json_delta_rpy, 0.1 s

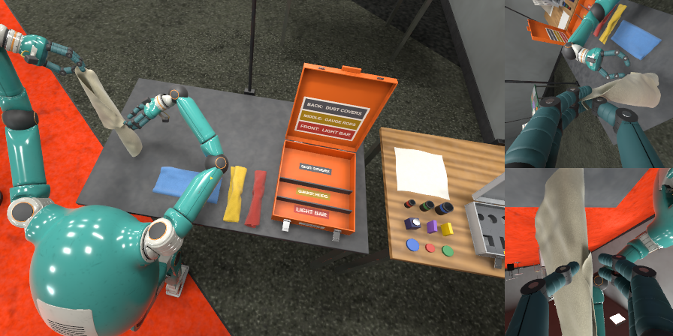R 504 29 277, -35 82 -45, -94 -32 16, 27, tips 0 -22 146, 12 22 146, -12 22 146. L 526 122 498, 26 -71 -65, -49 49 -73, 0, tips 0 2 145, 12 -4 146, -12 -4 147. Base. Camera -51 -524 1124, 46 4 -89, 18 -98 5

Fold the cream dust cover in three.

{"right": {"position": {"x": -1.5, "y": 4.2, "z": -1.6}, "grip": 0.22}}
